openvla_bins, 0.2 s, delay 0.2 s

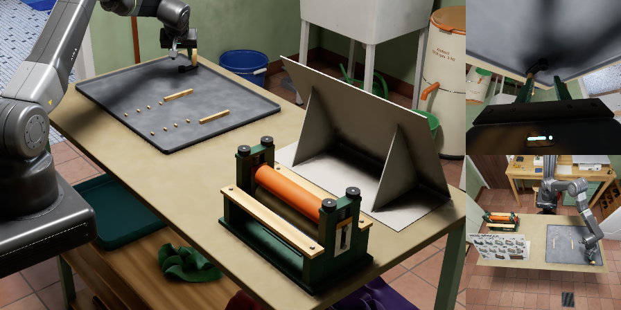R -163 -317 2139, 2 41 91, -100 0 2, 43. Base. Camera 890, -1 -86 -51

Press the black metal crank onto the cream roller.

128 138 134 128 128 128 99 128 128 128
